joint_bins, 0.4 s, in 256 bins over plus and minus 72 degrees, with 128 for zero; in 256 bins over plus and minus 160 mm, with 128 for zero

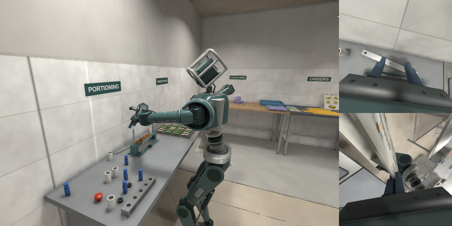R joints 58 120 -88 119 -51 91 -92, 108 -409 187, -40 61 -68, -87 -1 50, 2. L joints 82 10 -85 69 50 -74 -117, 647 15 192, 58 0 -82, -1 -100 -1, 52. Torso joints 428. Base. Camera -145 1074 638, 38 -89 -25, -92 -39 1

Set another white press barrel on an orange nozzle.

128 128 128 128 128 128 128 1 125 141 130 126 126 128 133 121 128 128 128 128
